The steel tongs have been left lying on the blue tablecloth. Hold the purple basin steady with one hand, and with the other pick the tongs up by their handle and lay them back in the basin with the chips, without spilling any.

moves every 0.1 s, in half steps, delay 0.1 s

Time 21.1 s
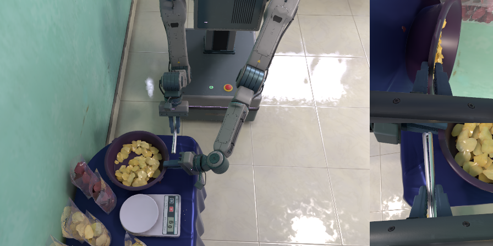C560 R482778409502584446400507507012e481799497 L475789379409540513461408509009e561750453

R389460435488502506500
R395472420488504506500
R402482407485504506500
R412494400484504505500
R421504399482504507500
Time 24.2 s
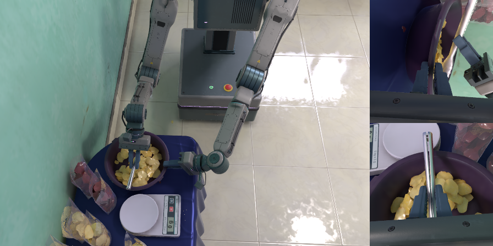C560 R446787374492572431401500512012e454791491 L475789379409540513461408509009e561750453

R502516501
R502510501
hold
hold
hold
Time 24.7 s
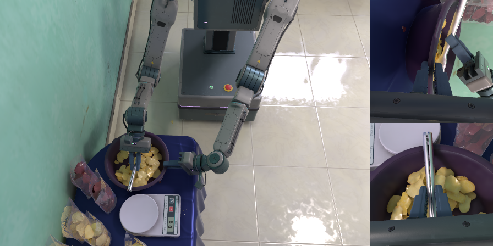C560 R446790374492572431401500512012e454791492 L475789379409540513461408509009e561750453

hold
R500498500500500500504
hold
R500498500500500500510
R502496501500500500505
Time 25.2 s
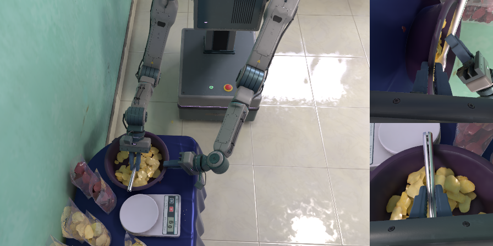C560 R446790374492572431401500512012e454791492 L475789379409540513461408509009e561750453

hold
R502496501
hold
hold
R500496500500500500506
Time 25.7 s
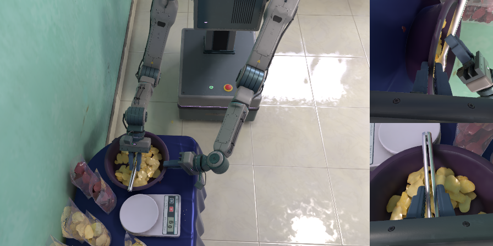C560 R446790374492572431401500512017e454791492 L475789379409540513461408509009e561750453

hold
hold
R502498501
hold
hold
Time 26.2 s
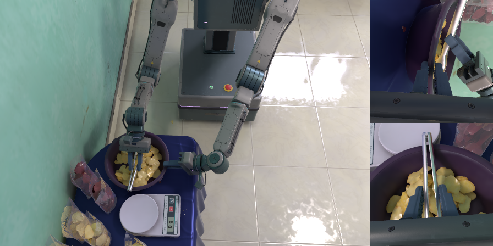C560 R446790374492572432401500512024e454791492 L475789379409540513461408509009e561750453

R502496501500500500507
hold
R502496501500500500497
hold
hold
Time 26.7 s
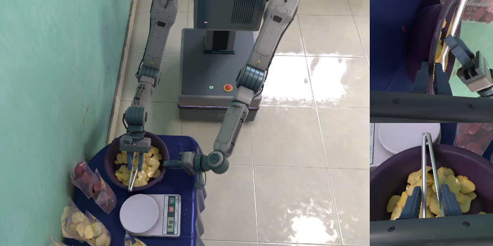C560 R446790374492573432401500512031e454791492 L475789379409540513461408509009e561750453

R500498500499500502509
hold
hold
R502496501500500500509
hold
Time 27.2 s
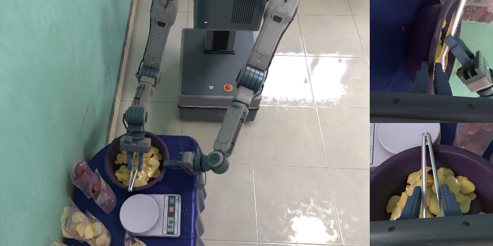C560 R446790374492572431401500512037e454791492 L475789379409540513461408509009e561750453

hold
hold
R500498500500500500504
hold
R499496502
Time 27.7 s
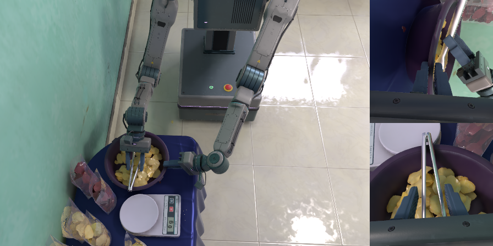C560 R446790374492572431401500512041e454791492 L475789379409540513461408509009e561750453

R500492503
R501480508
R504464515
R504442525
R502424534
R501412546500500500508 L503500502500500497505
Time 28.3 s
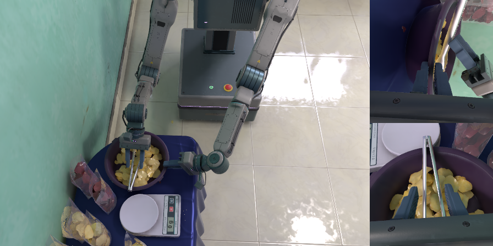C560 R446784377492572431401500512041e452791492 L475789379409540513461408509009e561750453

R499406559
R496406569500500500518 L503500502500500497515
R492408574
R493420567 L500498503498500499517
R495436554
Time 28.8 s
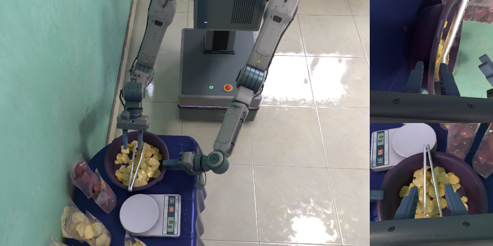C560 R445766389492572431401500512041e443787493 L476790378410541513460409509033e561750453

R498458536 L506492502500500500503
L517490500
L537480497500500500505
L559470494
L578458496500500500506
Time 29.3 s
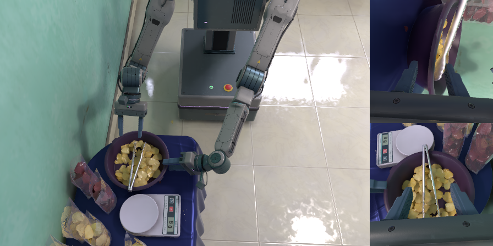C560 R445759395492572431401500512059e439785493 L479788378410541513460409509042e563755455

R502496501 L592448496
L596438502500500500512
L598430506
L588434508
L570446510
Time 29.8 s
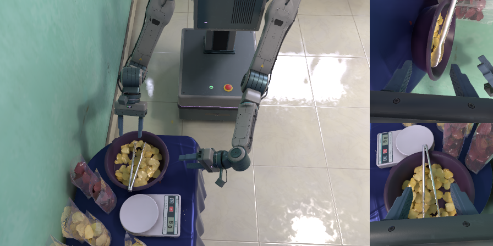C560 R445759395492572431401500512059e439785493 L498777377410541513459409509060e571765458

L544464508
L522480504
L509490502
hold
hold
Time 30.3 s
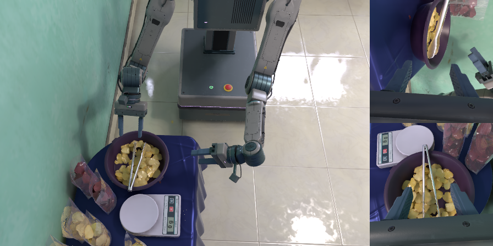C560 R445759395492572431401500512059e439785493 L505771378410541513459409509060e573766458

hold
hold
hold
hold
hold
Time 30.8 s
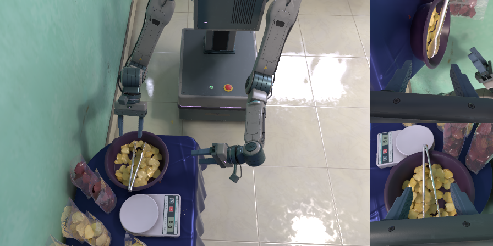C560 R445759395492572431401500512059e439785493 L505771378410541513460409509060e573766458

hold
hold
hold
hold
hold
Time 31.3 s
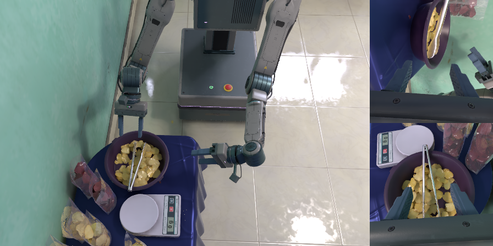C560 R445759395492572431401500512059e439785493 L505771378410541513460409509060e573766458

done
